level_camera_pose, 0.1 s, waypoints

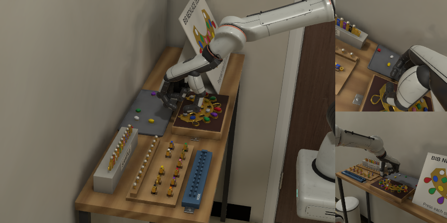R 67 780 1509, 0 100 -5, -94 1 34, 6, tips 25 47 155, 25 87 156, 9 61 105, -14 57 94, -30 55 84. Base. Camera 1685, 2 46 89, 100 -4 0
R517695627500600495406501534006t500500500i500500500m500500500r500500500l500500500 B500500500

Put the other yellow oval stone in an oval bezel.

R509695629495600494424500565006i500500501
